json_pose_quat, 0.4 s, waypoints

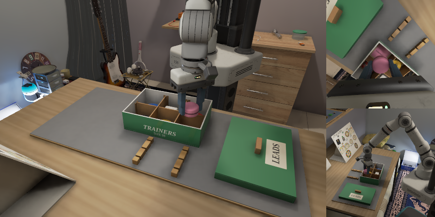R 452 314 111, 0 0 -100, 96 -29 0, 46. Camera 858 672 456, -54 -64 -54, -76 65 -1
{"arm": {"position": [0.452, 0.314, 0.111], "rotation": [0.002, -0.802, -0.597, -0.001], "gripper": 0.046}}

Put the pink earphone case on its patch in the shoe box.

{"arm": {"position": [0.452, 0.316, 0.085], "rotation": [0.002, -0.805, -0.594, -0.001], "gripper": 0.044}}
